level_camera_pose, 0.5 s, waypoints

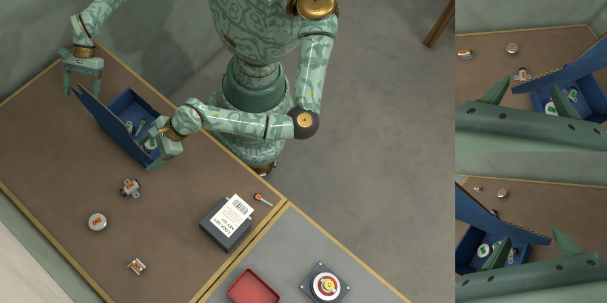R -447 1145 700, -18 70 -70, -97 0 25, 81. L -230 1146 502, -68 70 -23, -33 -1 94, 80. Base. Camera 1324, 0 91 41, 100 0 0
R388786425482570430403500525081 L442787375432570477467499594080 B500500500

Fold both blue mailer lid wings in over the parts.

R396786428480569431404500528079 L444787383433570474464499593080
